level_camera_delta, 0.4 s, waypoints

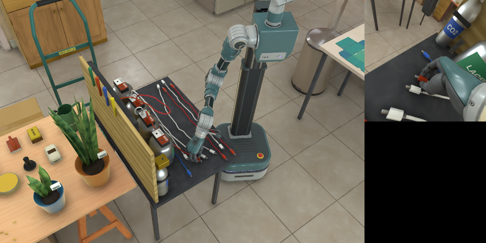R 95 1619 1081, 9 99 -8, -65 0 -76, 11, tips 15 34 124, 24 59 125, 6 61 124, -10 41 57, -21 40 52. Base. Camera 2334, 1 77 64, 100 -1 0

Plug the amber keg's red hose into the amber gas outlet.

R501487499500500499489t503520492i498488495m499490496r499502499l500501499 B500500500
